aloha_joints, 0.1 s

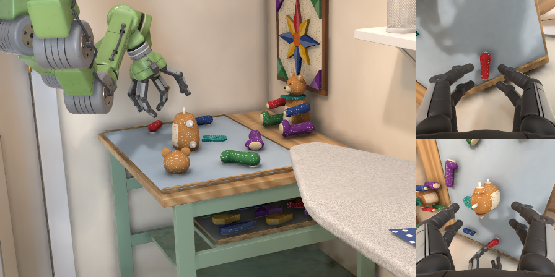R joints -57 21 9 92 108 133 -1, 440 184 153, 44 0 -90, -90 0 -44, 93, tips 18 -55 146, 18 54 147, -18 54 147, -18 -54 146. L joints 30 -7 43 77 129 136 66, 458 412 94, 10 5 -99, -83 55 -6, 42, tips 18 29 147, 18 -29 146, -18 -29 146, -18 29 146. Torso joints 731. Base. Camera -137 -1600 577, 35 90 -28, 93 -37 -4
[0.518, -0.120, 0.750, 1.352, 2.259, 2.371, 1.156, 0.34, 0.018, 0.029, 0.147, 0.018, -0.029, 0.146, -0.018, -0.029, 0.146, -0.018, 0.029, 0.146, -0.994, 0.363, 0.152, 1.604, 1.893, 2.321, -0.024, 0.74, 0.018, -0.055, 0.146, 0.018, 0.054, 0.147, -0.018, 0.054, 0.147, -0.018, -0.054, 0.146, 0.731, 0.000, 0.000, 0.000]

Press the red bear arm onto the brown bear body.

[0.518, -0.112, 0.731, 1.351, 2.273, 2.342, 1.165, 0.34, 0.018, 0.029, 0.147, 0.018, -0.029, 0.146, -0.018, -0.029, 0.146, -0.018, 0.029, 0.146, -0.993, 0.363, 0.153, 1.604, 1.893, 2.321, -0.024, 0.74, 0.018, -0.055, 0.146, 0.018, 0.055, 0.147, -0.018, 0.055, 0.147, -0.018, -0.055, 0.146, 0.731, 0.000, 0.000, 0.000]
